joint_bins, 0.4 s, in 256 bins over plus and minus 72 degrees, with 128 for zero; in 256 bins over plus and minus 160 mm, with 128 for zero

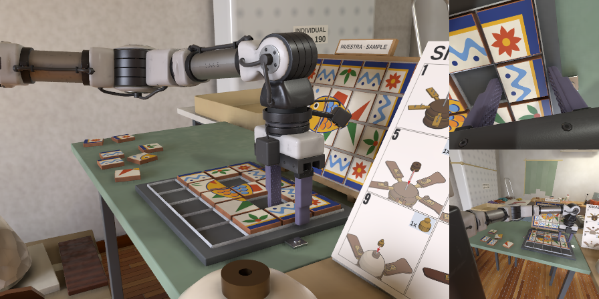R joints 20 84 82 69 -81 -95 -78, 614 -514 27, 1 0 -100, -18 -98 0, 60. Torso joints 619. Base. Camera 181 -928 285, 59 77 -26, 79 -62 -4

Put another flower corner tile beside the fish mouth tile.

127 131 129 128 125 127 128 139 128 128 128 128
